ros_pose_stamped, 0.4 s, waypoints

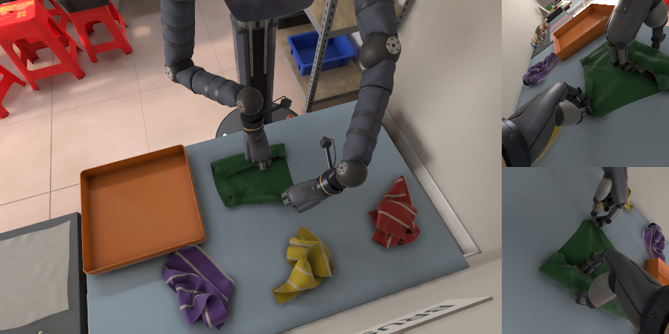R 391 -129 22, -24 0 -97, 97 -1 -24, 47, tips 15 15 124, 23 76 125, 7 76 125, -10 43 56, -22 42 51. L 561 -71 21, -13 0 -99, -1 100 0, 0, tips 19 -53 122, 23 -69 125, 6 -55 124, -10 -43 56, -22 -42 50. Base. Camera 829 -262 847, -44 10 -89, 28 96 -3
right_pose: {position: {x: 0.3915, y: -0.1287, z: 0.0219}, orientation: {x: -0.705, y: -0.699, z: 0.087, w: 0.086}}
right_gripper: {position: 0.0465}
right_thumb: {thumb_x: 0.0151, thumb_y: 0.0149, thumb_z: 0.1243}
right_index: {index_x: 0.0235, index_y: 0.0765, index_z: 0.1254}
right_middle: {middle_x: 0.0067, middle_y: 0.0762, middle_z: 0.1249}
right_ring: {ring_x: -0.0100, ring_y: 0.0430, ring_z: 0.0558}
right_little: {little_x: -0.0219, little_y: 0.0419, little_z: 0.0506}
left_pose: {position: {x: 0.5613, y: -0.0705, z: 0.0212}, orientation: {x: 0.005, y: -0.998, z: 0.001, w: 0.064}}
left_gripper: {position: 0.0000}
left_thumb: {thumb_x: 0.0194, thumb_y: -0.0531, thumb_z: 0.1218}
left_index: {index_x: 0.0232, index_y: -0.0687, index_z: 0.1248}
left_middle: {middle_x: 0.0058, middle_y: -0.0546, middle_z: 0.1244}
left_ring: {ring_x: -0.0104, ring_y: -0.0426, ring_z: 0.0555}
left_little: {little_x: -0.0219, little_y: -0.0418, little_z: 0.0505}
base: {forward: 0.0000, left: 0.0000, turn_left: 0.000}

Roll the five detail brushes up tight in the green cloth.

right_pose: {position: {x: 0.3934, y: -0.1291, z: 0.0225}, orientation: {x: -0.701, y: -0.695, z: 0.114, w: 0.113}}
right_gripper: {position: 0.0300}
right_thumb: {thumb_x: 0.0161, thumb_y: 0.0279, thumb_z: 0.1228}
right_index: {index_x: 0.0235, index_y: 0.0706, index_z: 0.1247}
right_middle: {middle_x: 0.0061, middle_y: 0.0706, middle_z: 0.1242}
right_ring: {ring_x: -0.0101, ring_y: 0.0433, ring_z: 0.0557}
right_little: {little_x: -0.0213, little_y: 0.0414, little_z: 0.0509}
left_pose: {position: {x: 0.5610, y: -0.0708, z: 0.0214}, orientation: {x: 0.005, y: -0.998, z: 0.001, w: 0.066}}
left_thumb: {thumb_x: 0.0168, thumb_y: -0.0602, thumb_z: 0.1184}
left_index: {index_x: 0.0228, index_y: -0.0661, index_z: 0.1240}
left_middle: {middle_x: 0.0054, middle_y: -0.0499, middle_z: 0.1218}
left_ring: {ring_x: -0.0107, ring_y: -0.0427, ring_z: 0.0555}
left_little: {little_x: -0.0210, little_y: -0.0410, little_z: 0.0511}
